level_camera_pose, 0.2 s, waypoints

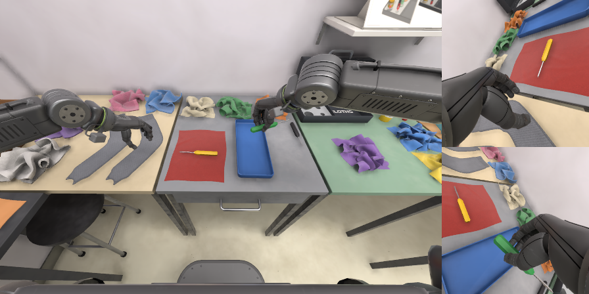R 123 314 358, 1 100 0, -46 0 89, 12, tips 13 26 104, 18 52 105, 3 51 105, -10 49 102, -23 48 92. L -260 376 350, 0 100 0, -66 0 -75, 40, tips 13 -13 105, 18 -65 105, 3 -66 105, -11 -66 102, -23 -68 92. Base. Head 0 49. Camera 1269, 0 75 66, 100 0 0
R531578340501600500454500589012t500500500i500500500m500500500r500500500l500500500 L435594338500600500434500425040t500500500i500500500m500500500r500500500l500500500 B500500500 E500500

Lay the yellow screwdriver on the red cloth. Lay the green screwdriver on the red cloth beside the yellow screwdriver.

R530577340500600500452500588000t500521492i500490497m501493497r499498499l500499500 Lr500501500 E499500
